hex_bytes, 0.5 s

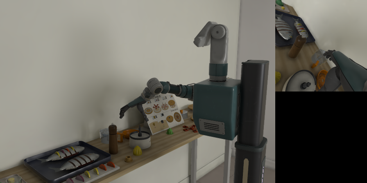R -30 458 1422, -7 100 3, -97 -7 24, 96, tips 15 -26 115, 21 119 116, 4 120 117, -13 118 114, -28 115 95. Base. Camera 608, 0 21 98, 100 2 0

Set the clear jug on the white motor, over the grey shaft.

799BA490787A7D0C4600080285A8287FF7CE81C8017EB803800800800800800800800800800
